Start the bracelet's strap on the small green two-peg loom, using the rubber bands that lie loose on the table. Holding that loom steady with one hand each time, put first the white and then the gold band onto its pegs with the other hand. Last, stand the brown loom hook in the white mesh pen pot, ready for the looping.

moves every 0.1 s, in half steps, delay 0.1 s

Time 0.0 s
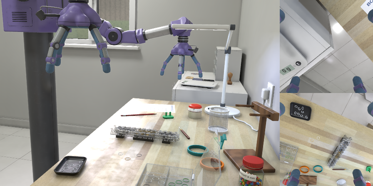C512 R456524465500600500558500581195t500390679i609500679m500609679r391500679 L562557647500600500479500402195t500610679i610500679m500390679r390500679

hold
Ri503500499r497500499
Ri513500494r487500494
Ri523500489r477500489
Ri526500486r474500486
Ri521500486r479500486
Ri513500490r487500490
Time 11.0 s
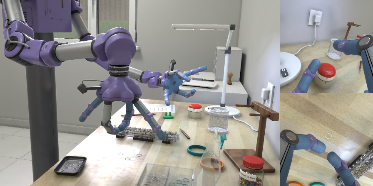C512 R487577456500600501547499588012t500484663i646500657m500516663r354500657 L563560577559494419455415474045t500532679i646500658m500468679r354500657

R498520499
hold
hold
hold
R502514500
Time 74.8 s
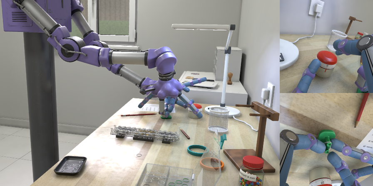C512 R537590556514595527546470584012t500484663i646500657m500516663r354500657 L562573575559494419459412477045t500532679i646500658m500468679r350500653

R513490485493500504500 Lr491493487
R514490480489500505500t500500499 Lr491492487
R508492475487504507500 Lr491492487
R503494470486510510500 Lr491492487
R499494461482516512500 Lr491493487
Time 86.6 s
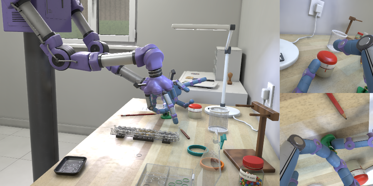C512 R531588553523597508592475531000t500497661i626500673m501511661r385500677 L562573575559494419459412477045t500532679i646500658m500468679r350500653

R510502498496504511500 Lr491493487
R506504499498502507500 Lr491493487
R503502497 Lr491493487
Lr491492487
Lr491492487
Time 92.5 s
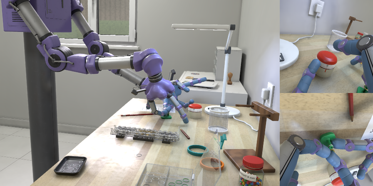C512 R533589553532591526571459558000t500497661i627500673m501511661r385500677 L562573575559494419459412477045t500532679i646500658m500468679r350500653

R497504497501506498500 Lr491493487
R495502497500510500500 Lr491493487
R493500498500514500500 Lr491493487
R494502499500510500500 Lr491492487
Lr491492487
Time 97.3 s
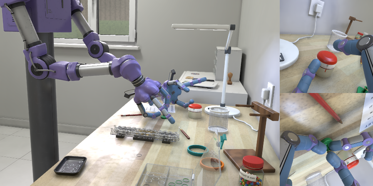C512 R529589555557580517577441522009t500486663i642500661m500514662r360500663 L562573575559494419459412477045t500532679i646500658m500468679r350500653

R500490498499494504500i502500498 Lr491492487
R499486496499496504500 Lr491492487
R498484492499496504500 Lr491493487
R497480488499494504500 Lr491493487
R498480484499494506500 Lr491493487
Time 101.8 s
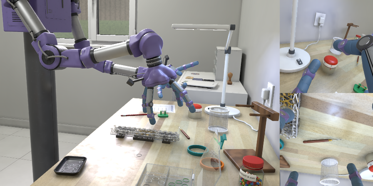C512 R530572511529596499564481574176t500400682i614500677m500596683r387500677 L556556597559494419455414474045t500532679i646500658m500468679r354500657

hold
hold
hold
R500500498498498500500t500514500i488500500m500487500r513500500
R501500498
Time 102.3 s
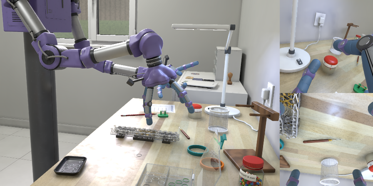C512 R530572511529596499564481574195t500391679i609500679m500609679r391500679 L556556597559494419455414474045t500532679i646500658m500468679r354500657

R503502497t500511500i490500499m500488500r512500500
R505502497498498500500t500506500i490500500m500489500r512500500
R505502495t500504500i489500500m500488500r512500500
R507502496498498500500t500505500i488500500m500488500r512500500
R507502494497498503500t500506500i489500500m500488500r512500500
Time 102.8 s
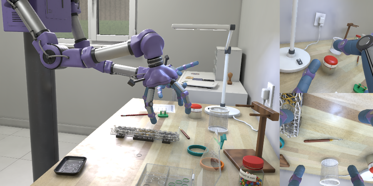C512 R531573510529596498563483576159t500408679i589500679m500587679r413500679 L556556597559494419455414474045t500532679i646500658m500468679r354500657

R509500494497496503500t500508500i489500500m500488500r512500500
R509500494496496501500t500508500i488500500m500488500r512500500
R507504494t500509500i488500500m500488500r512500500
R509504494496498501500t500509500i488500500m500488500r512500500
R511502493496496501500t500510500i488500500m500488500r512500500
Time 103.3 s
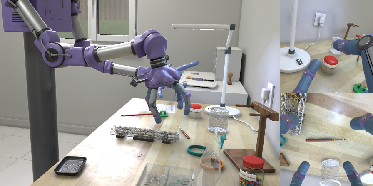C512 R533573508527596496561486578128t500421679i571500679m500568679r431500679 L556556597559494419455414474045t500532679i646500658m500468679r354500657

R511502493496494501500t500509500i488500500m500488500r512500500
R510504491497496503500t500511500i488500500m500488500r512500500
R510504491495496503500t500512500i488500500m500488500r512500500
R512502491494496501500t500512500i488500500m500488500r512500500
R511504493496496501500t500512500i487500500m500488500r512500500
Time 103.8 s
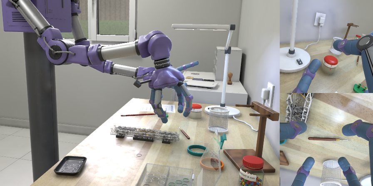C512 R535574506525597493558490581093t500438679i553500679m500550679r450500679 L556556597559494419455414474045t500532679i646500658m500468679r354500657

R510504491496496501500t500512500i487500500m500488500r512500500
R512502491496496501500t500512500i487500500m500487500r512500500
R512504491494496501500t500513500i487500500m500488500r513500500
R510504491495496503500t500513500i493500500m500494500r506500500
R511504493497496503500t500513500i494500500m500495500r505500500
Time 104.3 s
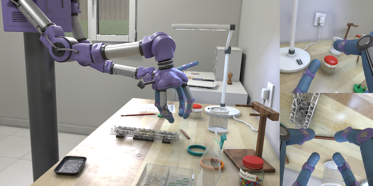C512 R538575504524597491555494583054t500458679i534500679m500532679r468500679 L556556597559494419455414474045t500532679i646500658m500468679r354500657

R512502491496496501500t500503499i497500499m500497499r503500499
R510504491496494501500t500505498i488500496m500489496r511500496
R510502491494496501500t500505500i498500500m500499500r501500500
R510502491494496501500t500505499i494500498m500494498r506500498
R511504493496496501500t500510496i487500494m500488494r512500494
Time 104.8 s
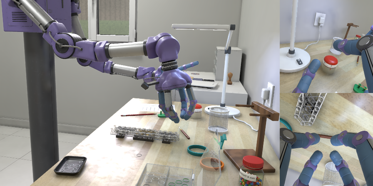C512 R541576501523597488552499586036t500470678i526500678m500525678r474500678 L556556597559494419455414474045t500532679i646500658m500468679r354500657

R510502491496496501500t500501501i503500501m500504501r497500501
R508502492496496501500
R509504494497496503500
R509502494
R509502494496498501500
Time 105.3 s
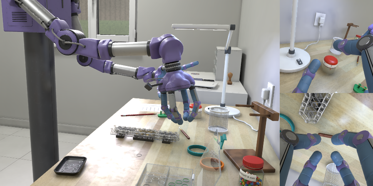C512 R544577499522597486548502588037t500471679i528500679m500528678r473500678 L556556597559494419455414474045t500532679i646500658m500468679r354500657

R507502494496498501500
R507502494496496501500
R507502494
R505502495498498500500
R507502496498498500500
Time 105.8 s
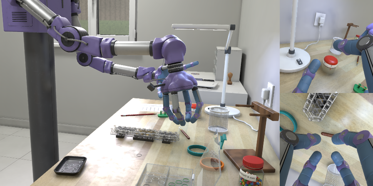C512 R545577498521596484546505589038t500471679i528500679m500529679r472500679 L556556597559494419455414474045t500532679i646500658m500468679r354500657

R505502497498498500500
R505502497498498500500
R503502497498498500500
R503500497498498500500
R503500497
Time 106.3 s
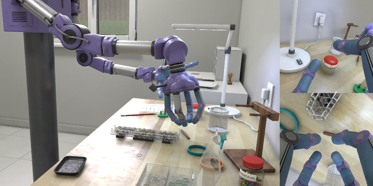C512 R547578497521596483544507589038t500471679i528500679m500529679r472500679 L556556597559494419455414474045t500532679i646500658m500468679r354500657

R503500497
R503500497498500500500
hold
hold
hold
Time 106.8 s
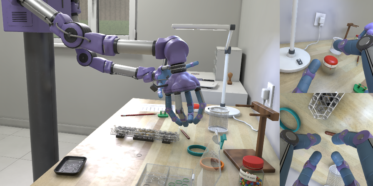C512 R547578496520596482544508589038t500471679i528500679m500529679r472500679 L556556597559494419455414474045t500532679i646500658m500468679r354500657

R502524501496498501500t500503499i498500499m500498499r502500499
R505548503490496502500t500506497i493500497m500493497r507500497
R503554503t500502499i498500499m500498499r502500499
R502542501t500503499i494500498m500495498r505500498
R500528498t500506497i491500496m500491496r508500496
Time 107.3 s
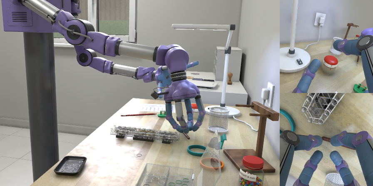C512 R548586496520596478542512590030t500475677i524500677m500525677r476500677 L556556597559494419455414474045t500532679i646500658m500468679r354500657

R502514500t500507497i490500496m500490496r510500496
Rt500495502i506500503m500506503r494500503
Rt500496502i505500503m500505503r495500503
Rt500494503i508500504m500508504r492500504
Rt500503502i498500502m500498502r502500502
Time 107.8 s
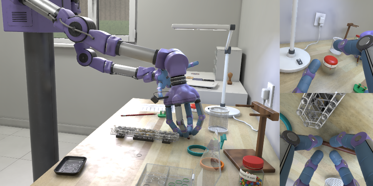C512 R548589496520595478542512590028t500476677i522500677m500523677r477500677 L556556597559494419455414474045t500532679i646500658m500468679r354500657

Rt500500501i501500501m500502501r498500501
R500502500t500504498i494500497m500494497r506500497
Rt500508496i488500494m500488494r512500494
Rt500510495i486500493m500485493r515500493
Rt500501502i501500503m500501503r499500503
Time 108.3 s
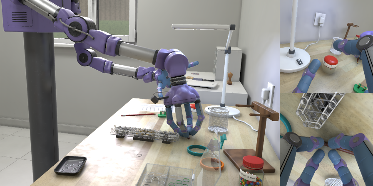C512 R548590496520595478542512590015t500482676i515500675m500516675r484500675 L556556597559494419455414474045t500532679i646500658m500468679r354500657

Ri505500505m500505505r495500505
Rt500498503i504500505m501505505r496501505
Rt500499500i502500501m501502501r498500501
Rt500505498i494500497m500494497r506500497
Rt500502500i499500500m500498500r502500500
Rt500502499i496500498m500497498r504500498
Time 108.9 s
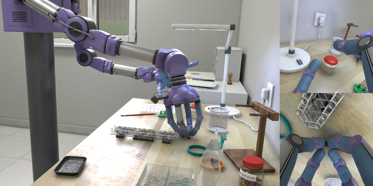C512 R548590496520595478542512590015t500482678i516500678m500517678r483500678 L556556597559494419455414474045t500532679i646500658m500468679r354500657

Rt500504498i492500496m500493496r508500496
Rt500498501i502500501m500503501r498500501
Rt500501500i498501499m501498500r501500500
Rt500504498i493501496m501493496r506500497
Rt500508496i489501494m500488494r511500494
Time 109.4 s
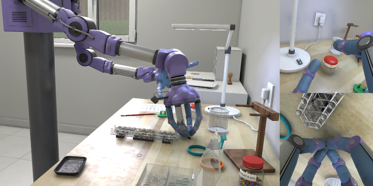C512 R548590496520595478542512590011t500484678i514499677m500515677r487500677 L556556597559494419455414474045t500532679i646500658m500468679r354500657

Rt500506497m501490494r508500495
Rt500499500i500502500m501498499r499500500
Rt500498501i502502501m501500500r497500502
R500502500t500498501m501499500
hold
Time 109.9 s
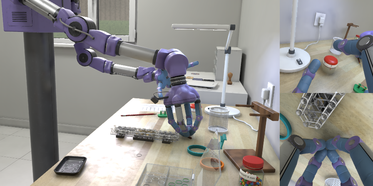C512 R548590496520595478542512590009t500486677i513499676m499515677r489500676 L556556597559494419455414474045t500532679i646500658m500468679r354500657

R500502500t500502499i496501498m500495498r503500498
Rt500505498i492501496m500492496r507500496
Ri493501496r506500496
R500498500t500501500i498501499m501497498r501500499
R500496500t500498500i501501500m501500499r498500501
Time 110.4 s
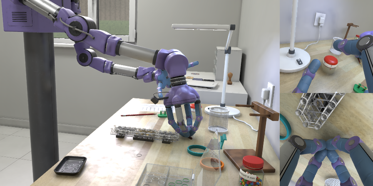C512 R548590496520595478542512590007t500487677i512499676m499514677r489500676 L556556597559494419455414474045t500532679i646500658m500468679r354500657

R500494500t500497502i505501503m502502502r495500503
R500490500i505501504
Ri504501503
Ri501500500
Ri499500499
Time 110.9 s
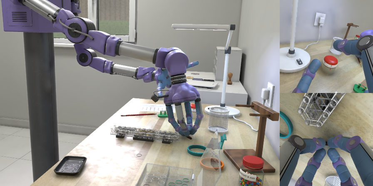C512 R548588496520595478542512590013t500484679i517500680m500516679r485500678 L555556597559494419455414474045t500532679i646500658m500468679r354500657

hold
hold
R500504500500494500500t500497500i503500500m499503500r496500501
R502508500500490500500
R502510500500492500500m500503500r497500500
R502506500
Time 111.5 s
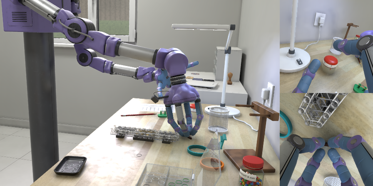C512 R548589496521595479539512591017t500481679i518500679m500518679r482500679 L556556597559494419455414474045t500532679i646500658m500468679r354500657

hold
hold
Rt500505500i496500501m500495500r504500500
hold
Rt500506499i496500500m500494499r505500500
Rt500506500i495500500m500494499r505500500
